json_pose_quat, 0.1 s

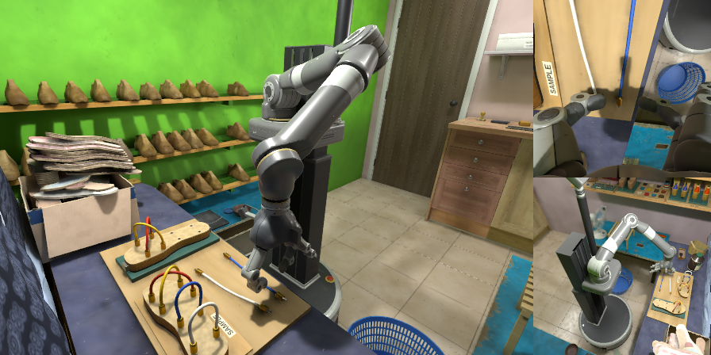R 482 382 55, 0 1 -100, -100 -7 0, 50, tips 0 -37 160, 30 122 159, 0 36 161, -30 123 159. Base. Camera 861 732 498, -66 -66 -36, -71 70 3
{"arm": {"position": [0.482, 0.382, 0.055], "rotation": [0.005, -0.732, 0.681, 0.002], "gripper": 0.050, "thumb": [0.000, -0.037, 0.160], "index": [0.030, 0.122, 0.159], "middle": [0.000, 0.036, 0.161], "ring": [-0.030, 0.123, 0.159]}, "base": [0.000, 0.000, 0.000]}

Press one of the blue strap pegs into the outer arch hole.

{"arm": {"position": [0.482, 0.381, 0.079], "rotation": [0.020, -0.796, 0.605, 0.009], "thumb": [0.000, -0.038, 0.160], "index": [0.030, 0.125, 0.157], "middle": [0.000, 0.035, 0.162], "ring": [-0.030, 0.124, 0.157]}}
